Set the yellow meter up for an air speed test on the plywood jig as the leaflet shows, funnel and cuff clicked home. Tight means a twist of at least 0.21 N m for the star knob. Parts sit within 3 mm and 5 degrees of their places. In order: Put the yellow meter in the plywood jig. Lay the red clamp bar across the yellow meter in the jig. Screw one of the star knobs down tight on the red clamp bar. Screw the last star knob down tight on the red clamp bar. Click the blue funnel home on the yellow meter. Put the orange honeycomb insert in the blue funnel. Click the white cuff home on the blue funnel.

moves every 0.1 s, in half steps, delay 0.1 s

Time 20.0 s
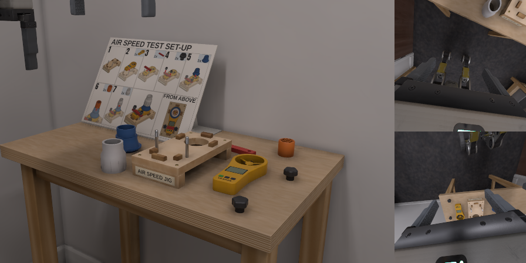C517 R467506396500600500411500545110e476457324 L409531440500600500589500455110e344487469

hold
B504500499
B514500496
B527500492
B540500488
B550499485
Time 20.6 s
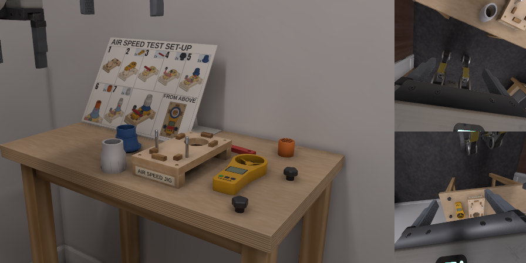C517 R470506399500600500411500546110e478457328 L412531444500600500589500454110e348487474

B558499483
B562499482
B564499482
B561499482
B555499483
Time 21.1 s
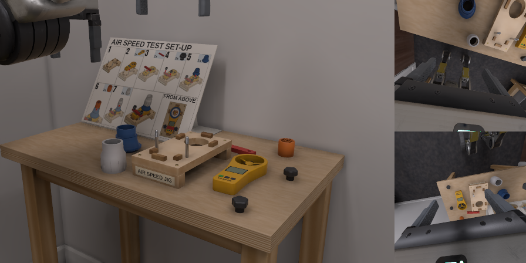C517 R488506423500600500414500552110e490457348 L434531471500600500586500448110e369487503

B547499486
B536499489
B524500493
B510500497
hold
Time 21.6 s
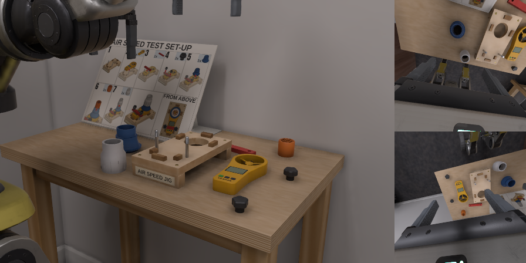C517 R500506435500600500417500555110e500457363 L448531486500600500583500445110e387487523

hold
hold
hold
hold
hold
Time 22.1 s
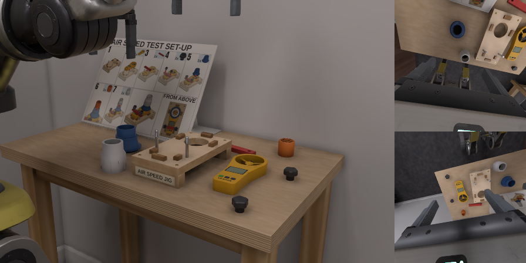C517 R500506435500600500417500555110e500457363 L448531486500600500583500445110e387487523

R504514504500500500470 L502514506502500498465
R508532508 L503534516504500498500
R516560515500498500500 L505564532508500496500
R523584523 L509590544510500492500
R527602527500498500500 L510606552512500490500
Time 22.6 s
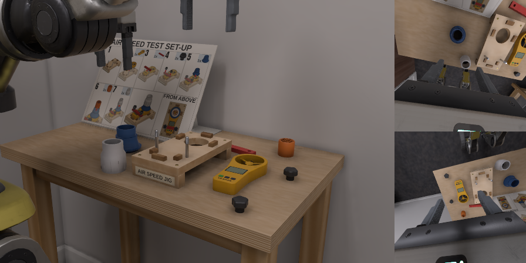C517 R503515437500600500416500555080e502458365 L449540491502600504583500445075e386491525

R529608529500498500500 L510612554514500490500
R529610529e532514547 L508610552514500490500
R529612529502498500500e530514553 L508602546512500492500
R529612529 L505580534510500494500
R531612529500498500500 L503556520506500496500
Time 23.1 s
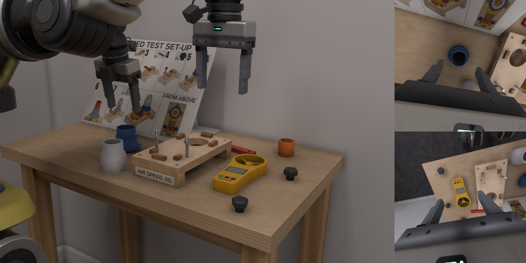C517 R510545445500600500415500553080e512463376 L451569504510598516583500445075e382505528

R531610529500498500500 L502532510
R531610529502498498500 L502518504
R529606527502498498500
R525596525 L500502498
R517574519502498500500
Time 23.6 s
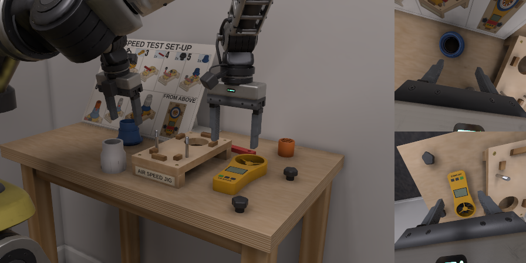C517 R518574452500600499414500552080e520472395 L452575506511598517583500445075e382509528

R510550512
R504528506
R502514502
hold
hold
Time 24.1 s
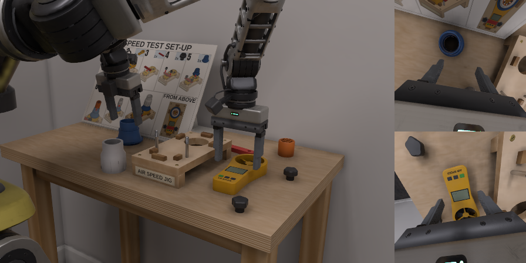C517 R520584454500600500414500551080e523478403 L452575506511598517583500445075e382509528

R500500500
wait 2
R498518500 L500496512496500502500
R498536498 L499494528492500506500
R498544498 L496490550484500509500
R498540500 L496490562478500513500
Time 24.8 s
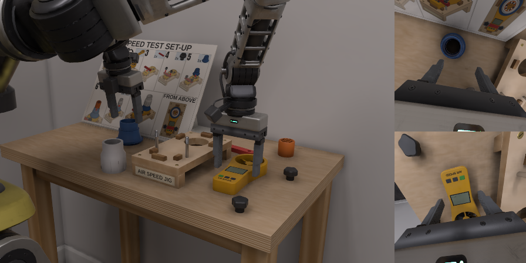C517 R520589454500600500414500551080e523480405 L452575510508599513583500445075e381509528

R498524500 L496496556480500513500
R500508500500500500460 L497506538488500510500
R500500500500500500460 L497510518494500504500
R500496500500500500460 L500510506
R500484500500500500490
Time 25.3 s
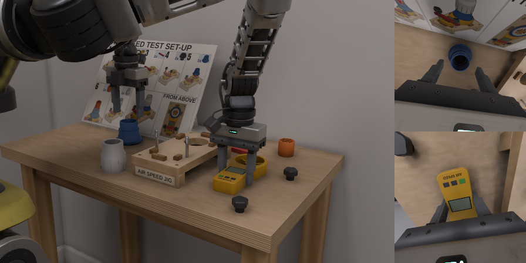C517 R519593454500600500414500551053e524483408 L451575520500600500583500445075e379510528

R500464500500500500490 L500502500
R500432500500500498490
R496404502
R480394511e485460455
R457398525498502502500e485466475
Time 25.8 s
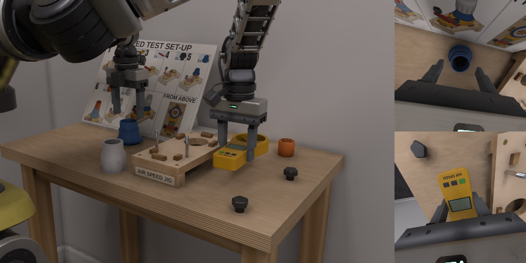C517 R519577454501600500414500551053e522476401 L451575521500600500583500445075e379511528

R429422540498504502500e488478510
R408448551500504500500e491490540
R398470557500504500500e494502560
R400486557500504500500e492508572
R421528543500504500500e491518576
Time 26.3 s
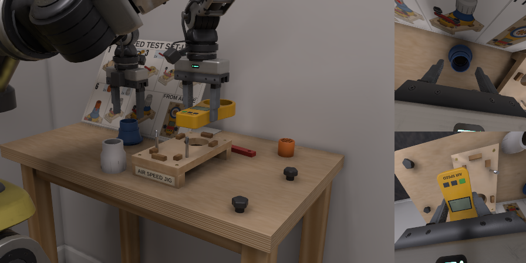C517 R497561467500600499416501554053e519471406 L451575521500600500583500445075e379510528

R445566530502504502500e500542568
R473572515e506546546
R494554506e505534526
R500532500
R500518498
